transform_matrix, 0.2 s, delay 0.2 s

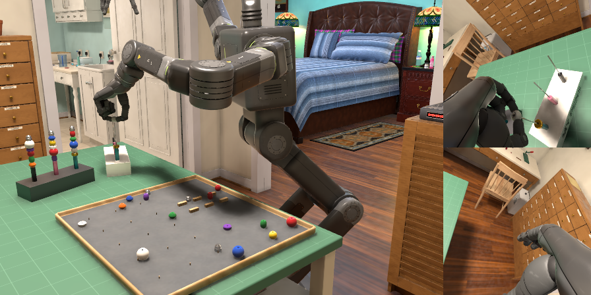R 417 -370 478, 0 0 -100, 100 0 0, 96, tips 15 -12 123, 21 106 124, 4 106 125, -13 107 122, -28 104 102. L 476 112 153, 0 1 -100, -83 56 0, 4, tips 18 -33 106, 18 -60 107, 6 -45 63, -10 -42 56, -22 -42 51. Base. Camera 479 1350 423, -24 -93 -28, -97 26 -1
right matrix: 0.000 1.000 0.003 0.417 1.000 0.000 0.003 -0.370 0.003 0.003 -1.000 0.478; gripper: 0.096; thumb: 0.015 -0.012 0.123; index: 0.021 0.106 0.124; middle: 0.004 0.106 0.125; ring: -0.013 0.107 0.122; little: -0.028 0.104 0.102
left matrix: -0.564 -0.826 0.003 0.476 -0.826 0.564 0.005 0.112 -0.006 0.001 -1.000 0.153; gripper: 0.004; thumb: 0.018 -0.033 0.106; index: 0.018 -0.060 0.107; middle: 0.006 -0.045 0.063; ring: -0.010 -0.042 0.056; little: -0.022 -0.042 0.051
base: 0.000 0.000 0.000

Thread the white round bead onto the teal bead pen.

right matrix: 0.000 1.000 0.003 0.417 1.000 0.000 0.001 -0.370 0.001 0.003 -1.000 0.478
left matrix: -0.564 -0.826 0.003 0.476 -0.826 0.564 0.005 0.111 -0.006 0.000 -1.000 0.145; gripper: 0.000; thumb: 0.018 -0.035 0.104; index: 0.019 -0.056 0.106; little: -0.021 -0.041 0.051
